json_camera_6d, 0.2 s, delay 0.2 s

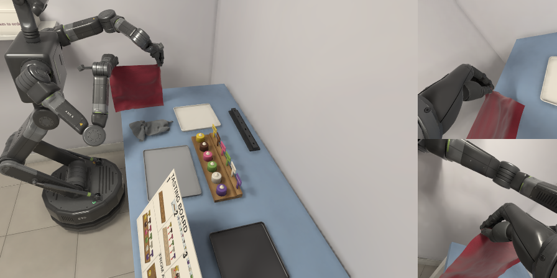R -526 -378 1430, -11 20 97, -2 -98 20, 0, tips 17 43 124, 24 49 125, 6 47 125, -10 43 56, -22 42 51. L -279 -417 1496, -3 68 73, -41 66 -63, 0, tips 16 -49 124, 24 -53 125, 6 -47 124, -10 -43 56, -22 -42 51. Base. Camera 1770, 7 -75 -66
{"right": {"position": [-0.526, -0.378, 1.430], "rotation": [-0.993, -0.005, -0.114, -0.018, -0.979, 0.202], "gripper": 0.000, "thumb": [0.017, 0.043, 0.124], "index": [0.024, 0.049, 0.125], "middle": [0.006, 0.047, 0.125], "ring": [-0.010, 0.043, 0.056], "little": [-0.022, 0.042, 0.051]}, "left": {"position": [-0.279, -0.417, 1.496], "rotation": [0.910, 0.320, -0.265, -0.414, 0.655, -0.632], "gripper": 0.000, "thumb": [0.016, -0.049, 0.124], "index": [0.024, -0.053, 0.125], "middle": [0.006, -0.047, 0.124], "ring": [-0.010, -0.043, 0.056], "little": [-0.022, -0.042, 0.051]}, "base": [0.000, 0.000, 0.000]}

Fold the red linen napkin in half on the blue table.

{"right": {"position": [-0.539, -0.369, 1.484], "rotation": [-0.994, -0.005, -0.113, -0.018, -0.979, 0.201], "gripper": 0.000, "thumb": [0.019, 0.076, 0.105], "index": [0.017, 0.031, 0.116], "middle": [0.004, 0.032, 0.115], "ring": [-0.010, 0.042, 0.056], "little": [-0.021, 0.041, 0.051]}, "left": {"position": [-0.291, -0.407, 1.551], "rotation": [0.934, 0.282, -0.220, -0.356, 0.682, -0.639], "gripper": 0.000, "thumb": [0.020, -0.083, 0.105], "index": [0.020, -0.037, 0.118], "middle": [0.004, -0.032, 0.115], "ring": [-0.010, -0.043, 0.056], "little": [-0.021, -0.041, 0.051]}, "base": [0.000, 0.000, 0.000]}
